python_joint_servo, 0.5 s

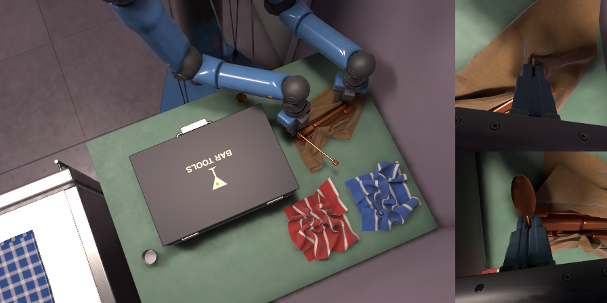R joints -50 12 93 -9 -96 25, 407 118 58, 23 2 -97, -38 92 -7, 5. L joints 20 -10 115 -1 -103 -54, 361 322 35, 4 3 -100, 56 83 5, 2. Torso joints 688. Base. Camera 674 -210 1339, -21 8 -97, 37 93 0
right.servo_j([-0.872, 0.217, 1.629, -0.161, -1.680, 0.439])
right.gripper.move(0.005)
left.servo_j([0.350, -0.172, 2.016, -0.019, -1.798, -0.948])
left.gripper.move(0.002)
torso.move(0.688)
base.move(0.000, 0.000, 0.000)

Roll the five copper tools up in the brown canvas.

right.servo_j([-0.872, 0.217, 1.633, -0.161, -1.683, 0.438])
right.gripper.move(0.000)
left.servo_j([0.356, -0.178, 2.021, -0.029, -1.792, -0.985])
left.gripper.move(0.000)
